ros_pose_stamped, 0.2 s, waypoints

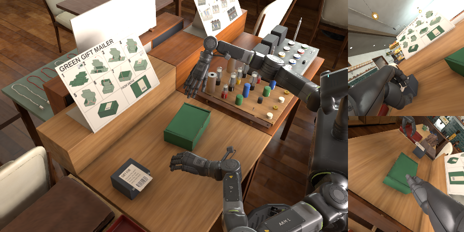R 636 -310 912, -3 -13 -99, 22 97 -14, 29, tips 55 104 74, 27 143 97, 5 153 102, -17 145 98, -40 123 85. L 564 175 904, 59 -4 -81, -81 -2 -59, 25, tips 15 -27 124, 21 -67 125, 4 -67 125, -12 -69 122, -27 -70 109. Base. Camera 327 819 1858, 27 -66 -70, -92 -38 0
right_pose: {position: {x: 0.6361, y: -0.3101, z: 0.9116}, orientation: {x: -0.110, y: -0.992, z: 0.068, w: 0.009}}
right_gripper: {position: 0.0290}
right_thumb: {thumb_x: 0.0553, thumb_y: 0.1040, thumb_z: 0.0741}
right_index: {index_x: 0.0266, index_y: 0.1431, index_z: 0.0970}
right_middle: {middle_x: 0.0046, middle_y: 0.1530, middle_z: 0.1020}
right_ring: {ring_x: -0.0174, ring_y: 0.1447, ring_z: 0.0976}
right_little: {little_x: -0.0399, little_y: 0.1232, little_z: 0.0851}
left_pose: {position: {x: 0.5635, y: 0.1751, z: 0.9041}, orientation: {x: -0.673, y: 0.671, z: -0.235, w: 0.202}}
left_gripper: {position: 0.0254}
left_thumb: {thumb_x: 0.0151, thumb_y: -0.0267, thumb_z: 0.1240}
left_index: {index_x: 0.0212, index_y: -0.0668, index_z: 0.1252}
left_middle: {middle_x: 0.0044, middle_y: -0.0674, middle_z: 0.1252}
left_ring: {ring_x: -0.0120, ring_y: -0.0686, ring_z: 0.1217}
left_little: {little_x: -0.0274, little_y: -0.0705, little_z: 0.1092}
base: {forward: 0.0000, left: 0.0000, turn_left: 0.000}

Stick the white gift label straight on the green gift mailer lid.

right_pose: {position: {x: 0.6376, y: -0.3092, z: 0.9117}, orientation: {x: -0.111, y: -0.991, z: 0.067, w: 0.010}}
right_thumb: {thumb_x: 0.0549, thumb_y: 0.1040, thumb_z: 0.0742}
right_index: {index_x: 0.0266, index_y: 0.1429, index_z: 0.0971}
right_middle: {middle_x: 0.0042, middle_y: 0.1536, middle_z: 0.1014}
right_ring: {ring_x: -0.0174, ring_y: 0.1446, ring_z: 0.0977}
right_little: {little_x: -0.0398, little_y: 0.1226, little_z: 0.0856}
left_pose: {position: {x: 0.5862, y: 0.2416, z: 0.9032}, orientation: {x: -0.629, y: 0.666, z: -0.303, w: 0.262}}
left_gripper: {position: 0.0264}
left_thumb: {thumb_x: 0.0145, thumb_y: -0.0259, thumb_z: 0.1243}
left_index: {index_x: 0.0211, index_y: -0.0680, index_z: 0.1254}
left_ring: {ring_x: -0.0121, ring_y: -0.0693, ring_z: 0.1217}
left_little: {little_x: -0.0274, little_y: -0.0712, little_z: 0.1092}
base: {forward: 0.0002, left: 0.0001, turn_left: 0.000}
